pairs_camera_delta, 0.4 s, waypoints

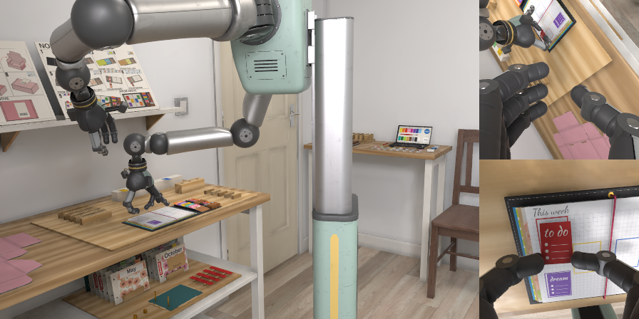R -329 176 1568, 4 96 27, 62 -24 75, 24, tips 0 -23 129, 23 93 136, 0 18 130, -23 92 138. L -363 -41 1244, 10 66 74, 7 74 -67, 22, tips 0 21 145, 23 -19 146, 0 -19 146, -23 -19 147. Base. Camera 1300, -3 -98 -19

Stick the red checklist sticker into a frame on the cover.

R: position x=+0 y=+1 z=-3 rotation rx=-0.2 ry=+0.1 rz=-0.1 grip=-15 thumb thumb_x=+0 thumb_y=+1 thumb_z=+0 index index_x=+0 index_y=+1 index_z=+0 middle middle_x=+0 middle_y=-2 middle_z=-1 ring ring_x=+0 ring_y=+4 ring_z=-3 | L: position x=+0 y=+0 z=+0 rotation rx=-0.1 ry=+0.0 rz=+0.0 grip=+1 thumb thumb_x=+0 thumb_y=-1 thumb_z=+0 index index_x=+0 index_y=+0 index_z=+0 middle middle_x=+0 middle_y=-1 middle_z=+0 ring ring_x=+0 ring_y=+0 ring_z=+0 | base forward=+0 left=+0 turn_left=+0.0
